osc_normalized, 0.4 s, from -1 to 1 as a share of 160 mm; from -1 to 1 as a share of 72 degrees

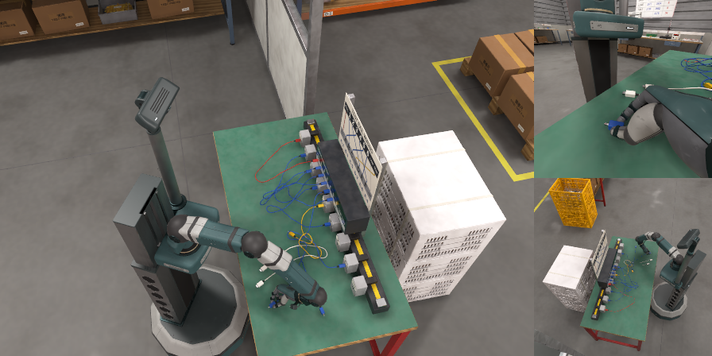R 472 -77 14, -43 -43 -79, -71 70 0, 1, tips 17 35 124, 16 57 125, 7 44 71. Base. Camera 702 -775 1874, -20 57 -80, 95 30 -2

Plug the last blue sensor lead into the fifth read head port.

[0.001, 0.001, 0.047, 0.000, 0.000, 0.000, 1.00, -0.012, -0.081, 0.050, -0.019, 0.075, 0.056, 0.000, 0.001, -0.022, 0.000, 0.000, 0.000]
